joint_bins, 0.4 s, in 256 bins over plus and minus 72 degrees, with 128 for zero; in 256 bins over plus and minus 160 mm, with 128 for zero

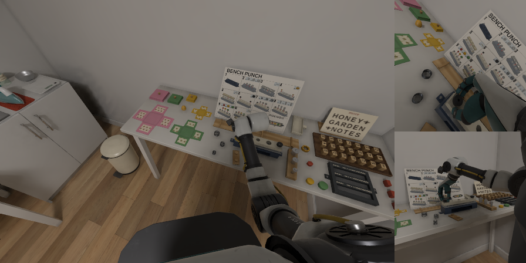R joints 18 11 89 2 -71 13, 539 -326 883, -1 -1 -100, 97 -22 0, 33, tips 14 23 124, 24 71 125, 6 70 126, -10 41 65, -22 39 59. Torso joints 419. Base. Camera 70 -16 1517, 63 -11 -77, -17 -99 0

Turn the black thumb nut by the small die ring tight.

140 145 112 191 115 46 87 128 128 128 128 128 128 128 128 128 128 127 129 128 128 128 128 128 128 128
